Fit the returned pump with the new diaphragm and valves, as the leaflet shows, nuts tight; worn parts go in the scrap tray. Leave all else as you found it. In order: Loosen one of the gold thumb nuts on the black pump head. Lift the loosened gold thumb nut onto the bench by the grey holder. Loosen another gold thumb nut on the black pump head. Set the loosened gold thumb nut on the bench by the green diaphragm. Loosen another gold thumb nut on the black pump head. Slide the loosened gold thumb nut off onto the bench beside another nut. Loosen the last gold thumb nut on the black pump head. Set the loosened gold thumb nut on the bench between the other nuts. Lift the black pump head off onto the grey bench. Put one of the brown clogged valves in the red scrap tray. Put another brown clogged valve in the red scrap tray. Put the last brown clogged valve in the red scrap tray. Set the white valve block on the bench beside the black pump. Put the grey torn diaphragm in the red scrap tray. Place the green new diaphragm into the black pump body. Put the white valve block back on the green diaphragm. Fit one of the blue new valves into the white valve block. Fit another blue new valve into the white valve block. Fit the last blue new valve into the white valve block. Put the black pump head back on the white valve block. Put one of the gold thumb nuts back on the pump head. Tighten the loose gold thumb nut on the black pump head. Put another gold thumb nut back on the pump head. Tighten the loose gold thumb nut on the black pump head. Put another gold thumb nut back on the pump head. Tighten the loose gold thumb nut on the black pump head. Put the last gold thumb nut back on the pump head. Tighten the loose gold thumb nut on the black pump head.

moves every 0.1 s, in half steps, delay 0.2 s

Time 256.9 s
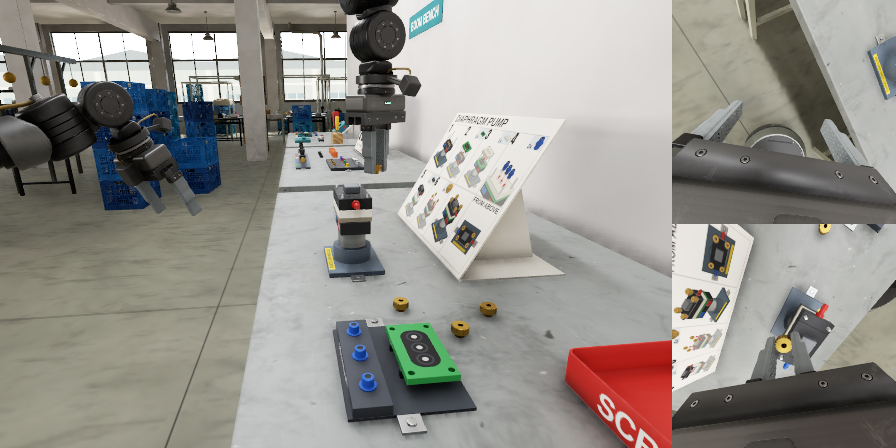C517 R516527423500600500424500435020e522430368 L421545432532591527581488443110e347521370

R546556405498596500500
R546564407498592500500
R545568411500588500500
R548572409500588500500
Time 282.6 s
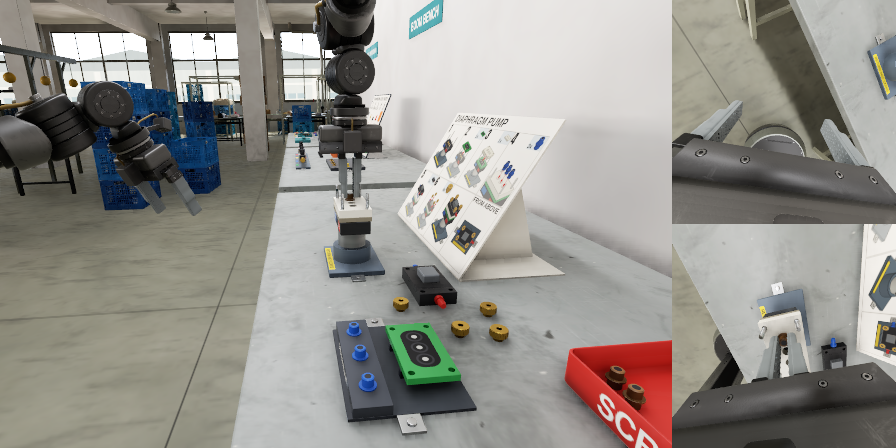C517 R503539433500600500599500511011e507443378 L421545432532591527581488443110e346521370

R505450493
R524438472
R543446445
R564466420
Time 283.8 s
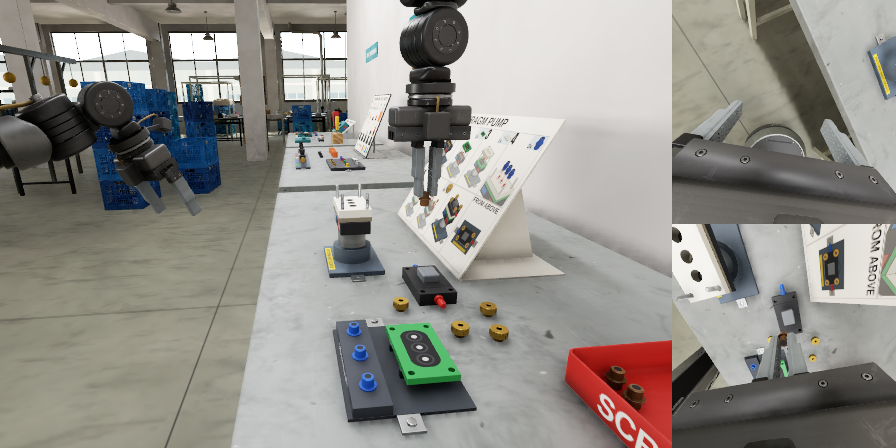C517 R533532396500600500599500511011e540434345 L421545432532591527581488443110e347521370

R577534405e528506418
R577532405
R577532407
R575532404
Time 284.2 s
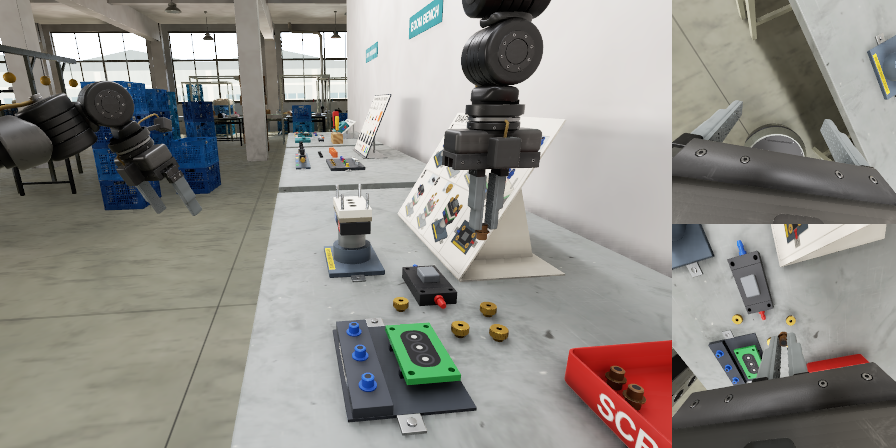C517 R550539376500600500599500511011e547436327 L421545432532591527581488443110e347521370

R577534405
R577534405
R577532407e503508450
R569528413
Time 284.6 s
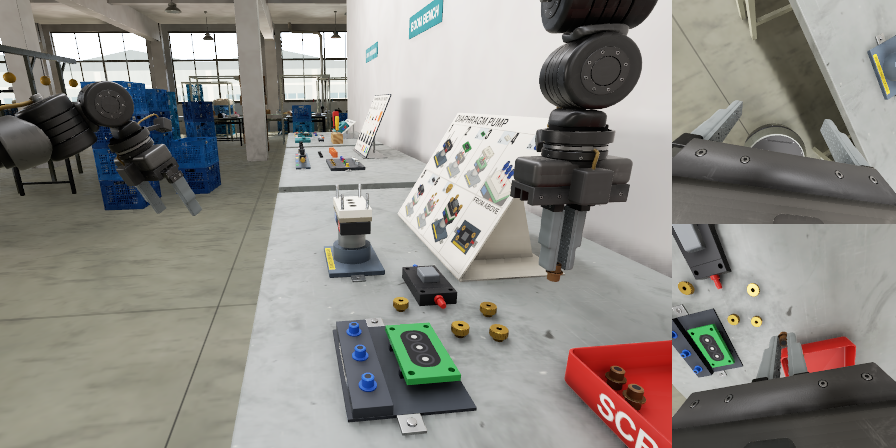C517 R565546357500600500599500511011e550439312 L421545432532591527581488443110e346521370

R561524426
R543518447
R526510468
R511504486
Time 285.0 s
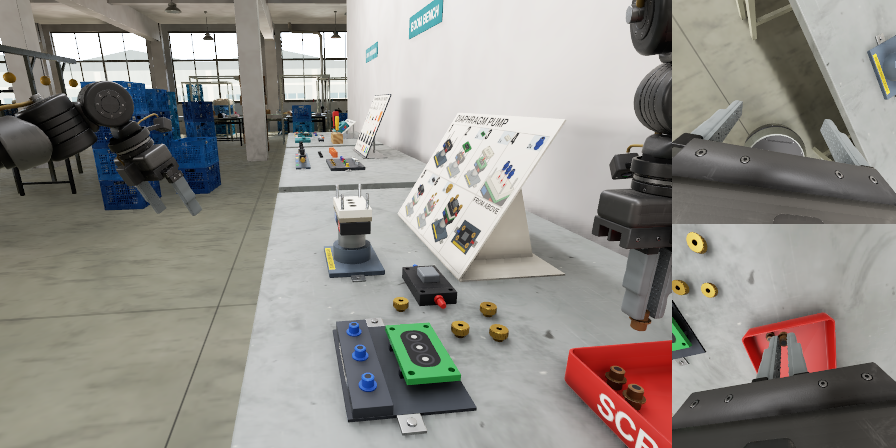C517 R579552341499600500599501511011e551441304 L421545432532591527581488443110e347521370

hold
hold
hold
hold
hold
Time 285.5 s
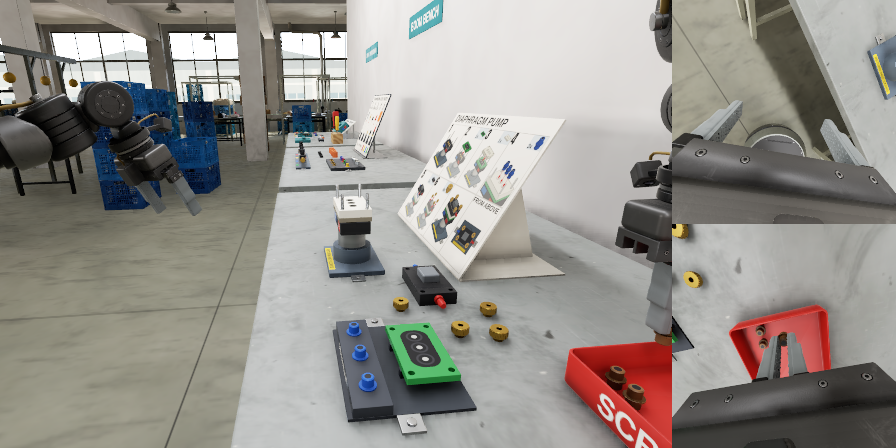C517 R581553338500600500599500511011e550442302 L421545432532591527581488443110e347521370

R500500502
hold
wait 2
R500522500
R500544498
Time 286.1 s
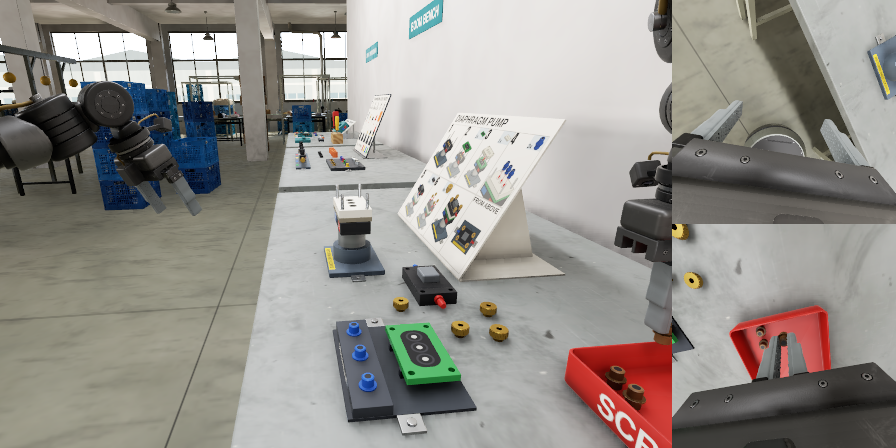C517 R581553338500600500599500511011e550442303 L421545432532591527581488443110e347521370

R500554500
R500550500
R498534500
R498520500
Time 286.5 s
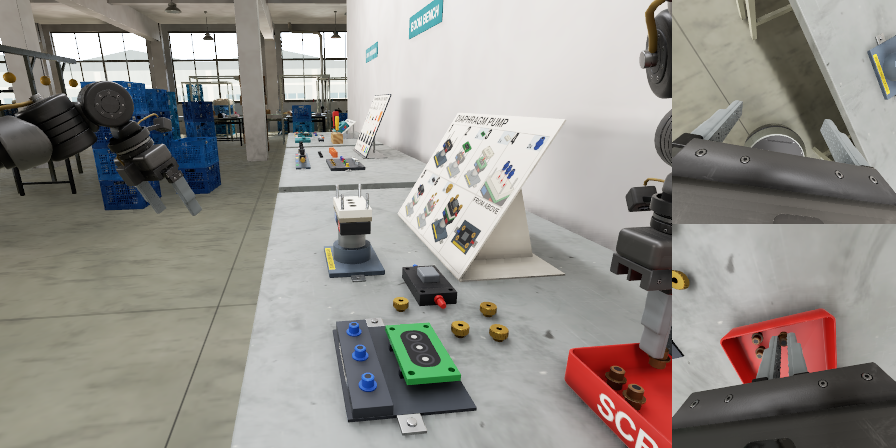C517 R581561338500600500599501511011e549447306 L421545432532591527581488443110e347521370

R500508500
R500506500500500500513
hold
hold
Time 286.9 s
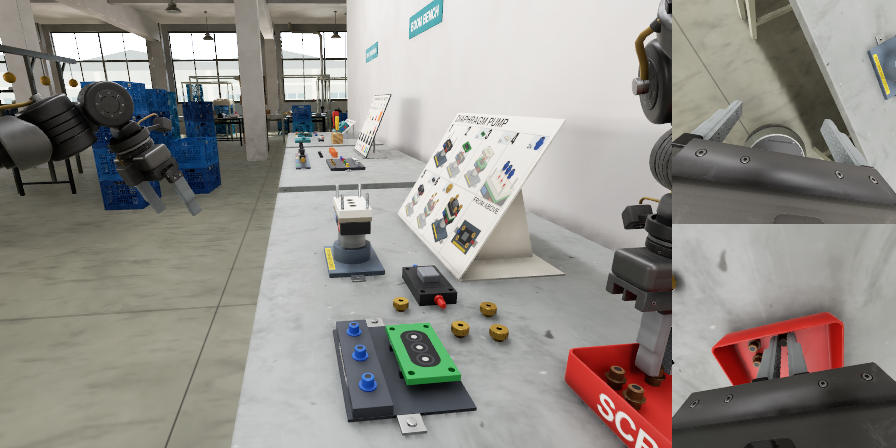C517 R581565338500600500599500511011e548452308 L421545432532591527581488443110e347521370

hold
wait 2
R500472500
R497446504
R485434517e514446482
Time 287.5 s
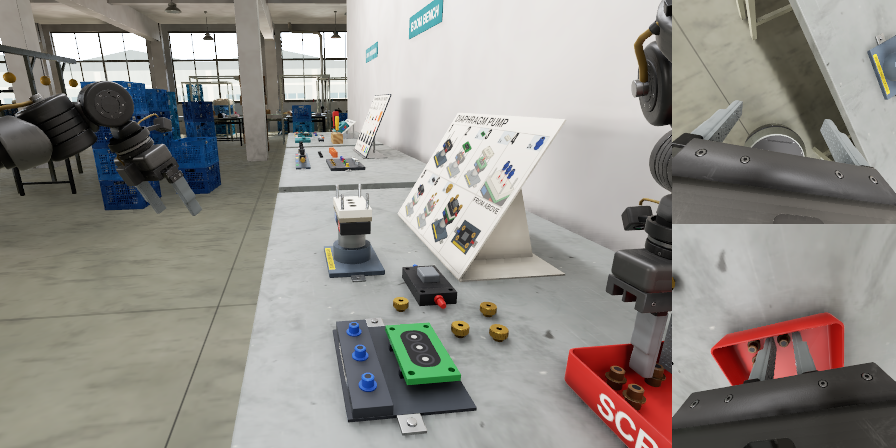C517 R581566338500600500599500511024e548452308 L421545432532591527581488443110e347521370

R465442536500500500540
R443454567500500500540
R425466588500500500540
R416472600500500500540
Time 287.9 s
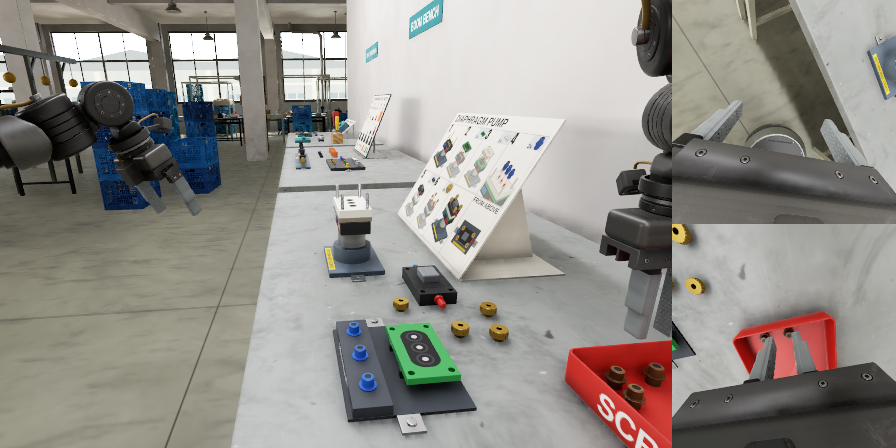C517 R578554341500600500599500511024e550443304 L421545432532591528581488443110e346521370

R416472600498500500540e494488566
R414472600498498502539e490490575
R414472598e486492577
R414474598e481496580
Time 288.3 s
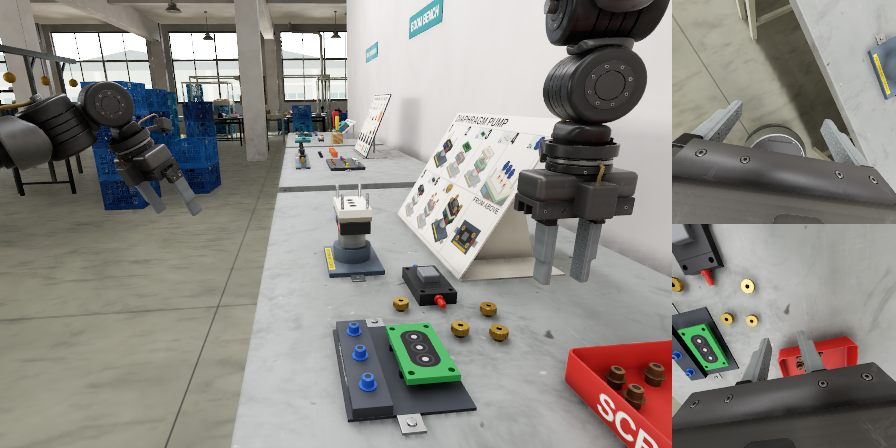C517 R562548360501600500599499511044e550440313 L421545432532591527581488443110e346521370

R414472602e476496587
R416474600e470494586
R414472600e465496591
R414472598e456494593
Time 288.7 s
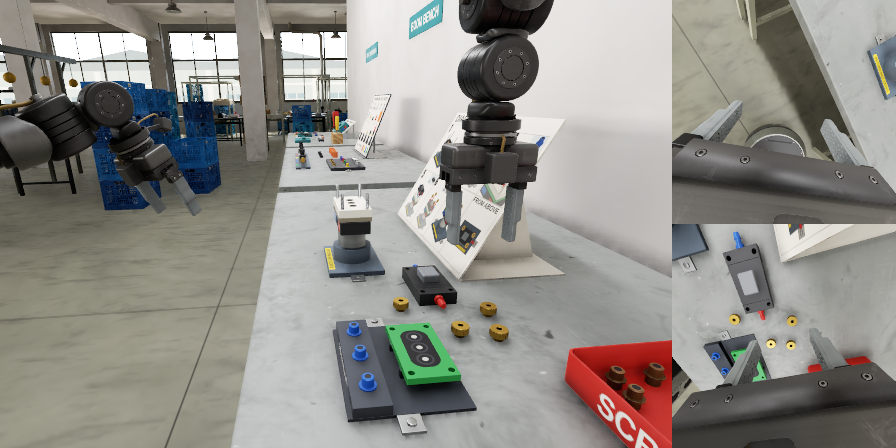C517 R544542380500600500599500511068e546439330 L421545432532591527581488443110e346521370

R414472600e450494590
R416472600e442490595
R414474598e434494593
R414470600e428492588
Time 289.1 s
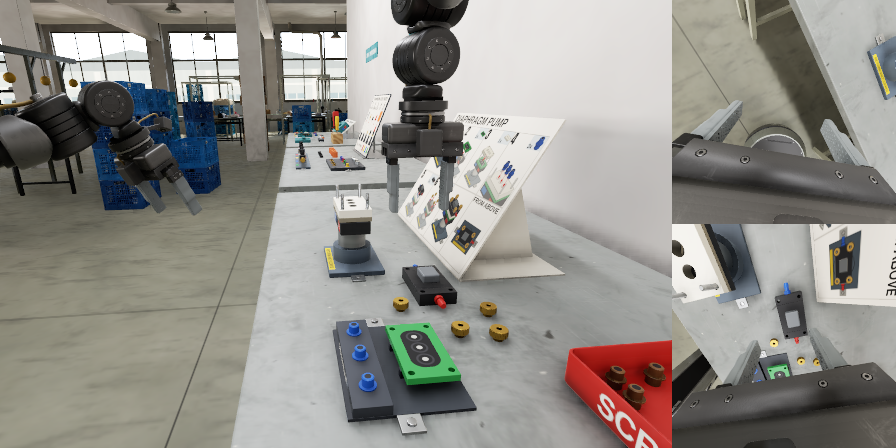C517 R527536401500600500599500511068e537438349 L421545432532591528581488443110e346521370

R420480591e423492583
R437498574e431504564
R457520553e443518544
R477550524e461538523
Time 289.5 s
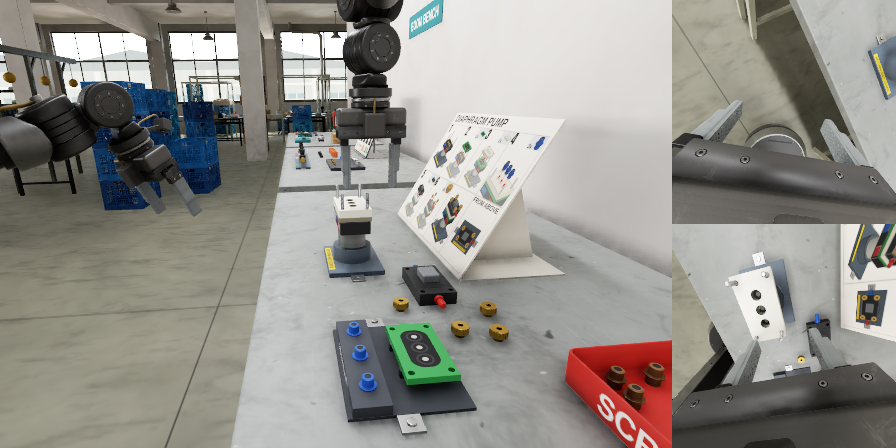C517 R509531420500600499599500511068e523436367 L421545432532591527581488443110e346521370

R495562507e473540513
R502552500
R500534500502500498460
R500514500502500498460
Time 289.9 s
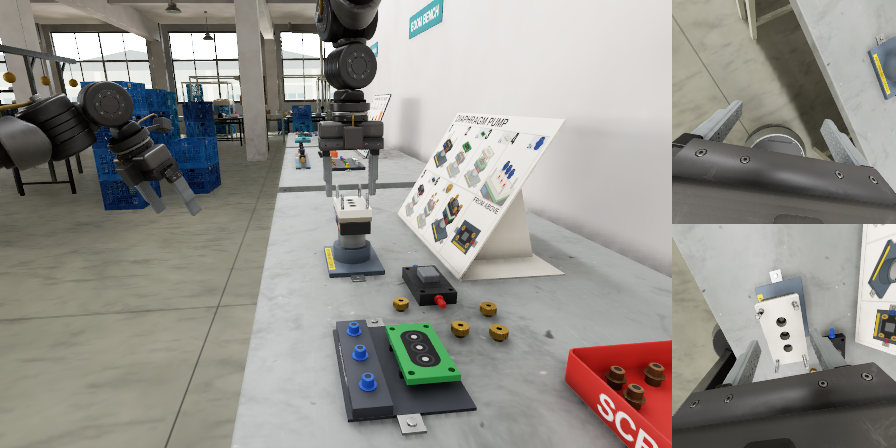C517 R503539427500600499599500511068e513442374 L421545432532591527581488443110e346521370

R500504500502500500460
R500500500500500500490
R500500500500500500490
R500500500500500500490
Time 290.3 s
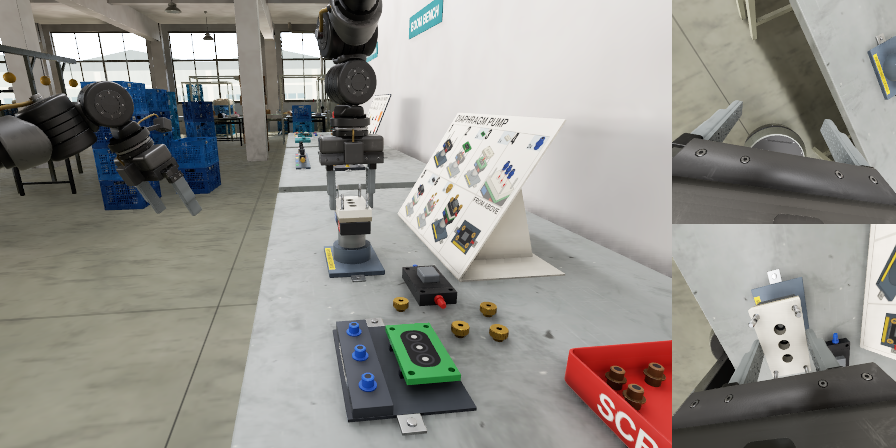C517 R504543427500600500599500511057e512445374 L421545432532591527581488443110e346521370

hold
hold
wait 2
R500474500
R500448500
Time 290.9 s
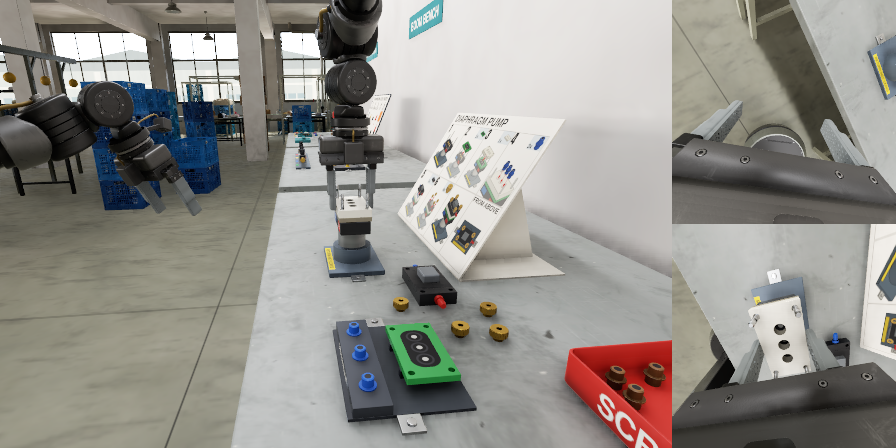C517 R504544427500600500599500511057e512445374 L421545432532591527581488443110e346521370

R500430500
R497430495
R494434478
R487448459e538456472
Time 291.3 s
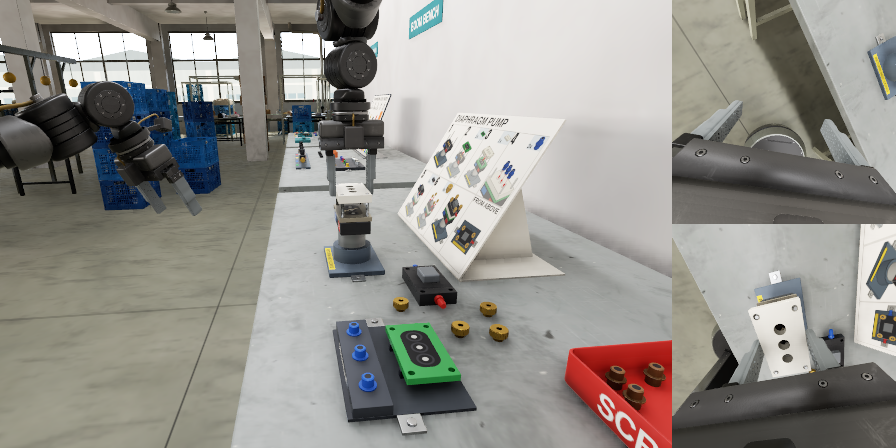C517 R504535427500600500599500511057e515440373 L421545432532591527581488443110e346521370

R479476425e551466455
R473504395e555486445 Le500500500
R469532384e551518443
R469554392e537534452
